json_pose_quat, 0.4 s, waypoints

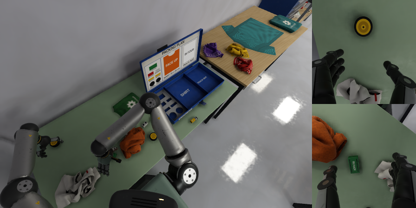R 392 19 135, -5 6 -100, -54 84 8, 126, tips 0 -76 145, 23 74 146, 0 74 147, -23 74 146. L 707 269 111, 0 0 -100, 3 -100 0, 95, tips 0 57 145, 23 -56 147, 0 -55 147, -23 -56 147. Base. Camera 111 -79 1053, 39 -35 -85, -64 -77 3
{"right": {"position": [0.392, 0.019, 0.135], "rotation": [0.015, 0.282, -0.959, -0.038], "gripper": 0.126, "thumb": [0.000, -0.076, 0.145], "index": [0.023, 0.074, 0.146], "middle": [0.000, 0.074, 0.147], "ring": [-0.023, 0.074, 0.146]}, "left": {"position": [0.707, 0.269, 0.111], "rotation": [0.000, 1.000, 0.014, 0.000], "gripper": 0.095, "thumb": [0.000, 0.057, 0.145], "index": [0.023, -0.056, 0.147], "middle": [0.000, -0.055, 0.147], "ring": [-0.023, -0.056, 0.147]}, "base": [0.000, 0.000, 0.000]}

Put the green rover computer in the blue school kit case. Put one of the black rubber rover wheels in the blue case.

{"right": {"position": [0.393, 0.010, 0.131], "rotation": [0.004, 0.285, -0.958, 0.002], "thumb": [0.000, -0.075, 0.145]}, "left": {"position": [0.707, 0.268, 0.111], "rotation": [-0.002, 1.000, 0.014, 0.001], "index": [0.023, -0.055, 0.147], "ring": [-0.023, -0.055, 0.147]}}
